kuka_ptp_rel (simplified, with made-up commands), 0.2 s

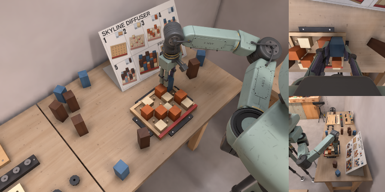R joints 66 104 -71 117 -69 100 -130, 626 -34 964, 0 0 -100, 9 -100 0, 39. Torso joints 618. Base. Camera 168 457 1749, 46 -36 -81, -62 -79 0

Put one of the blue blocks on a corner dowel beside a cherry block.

PTP_REL {A1 0.05, A2 -0.53, A3 -0.74, A4 0.50, A5 -0.73, A6 -0.50, A7 0.11}
GRIP(29.6)
